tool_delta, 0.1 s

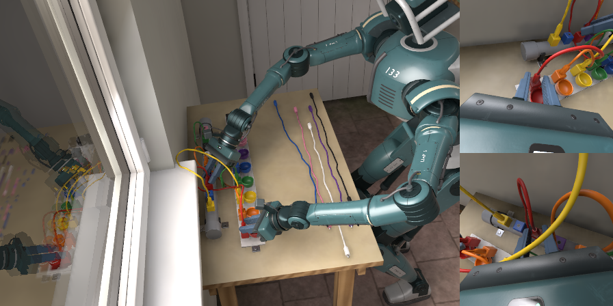R -193 1096 1102, -55 71 -44, -63 0 78, 24. L -81 1124 917, -74 56 36, 43 -2 90, 24. Base. Camera 1182, -8 67 74, 99 11 0

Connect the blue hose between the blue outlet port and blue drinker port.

R500500495 L500501494500501500500 B500500500
